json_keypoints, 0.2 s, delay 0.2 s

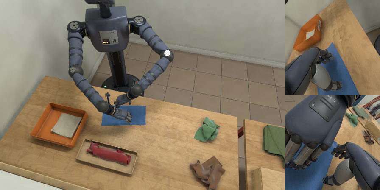R 644 45 69, 0 0 -100, 9 100 0, 70, tips 15 4 125, 21 89 126, 4 90 125, -13 90 122, -28 92 108. L 533 56 69, 0 0 -100, 9 100 0, 70, tips 15 -4 124, 21 -89 126, 4 -89 125, -12 -90 122, -27 -92 108. Base. Camera 1196 131 1219, -53 5 -85, 11 99 -1
{"right": {"points": [644.1, 45.1, 188.6, 639.5, -0.1, 68.7, 648.0, 89.4, 68.4], "thumb": [15.0, 4.4, 124.7], "index": [21.2, 89.0, 125.6], "middle": [4.2, 89.5, 125.4], "ring": [-12.6, 90.2, 121.9], "little": [-27.9, 91.9, 108.2]}, "left": {"points": [533.0, 55.5, 189.1, 537.0, 100.7, 69.3, 528.8, 11.1, 69.0], "thumb": [14.9, -4.1, 124.1], "index": [20.8, -89.0, 125.6], "middle": [3.8, -89.1, 125.1], "ring": [-12.3, -89.7, 121.8], "little": [-27.3, -91.7, 108.3]}, "base": [0.0, 0.0, 0.000]}

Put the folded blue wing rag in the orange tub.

{"right": {"points": [644.7, 44.0, 156.8, 640.7, -0.1, 36.6, 648.4, 89.4, 37.0], "thumb": [15.0, 4.1, 124.6], "index": [21.1, 89.2, 125.6], "ring": [-12.6, 90.0, 121.9], "little": [-27.8, 92.4, 107.8]}, "left": {"points": [533.4, 55.4, 156.9, 537.1, 99.7, 36.7, 528.8, 9.9, 37.2], "thumb": [15.0, -4.0, 124.1], "index": [21.0, -89.4, 125.7], "ring": [-12.3, -89.9, 121.8], "little": [-27.7, -91.6, 108.5]}}
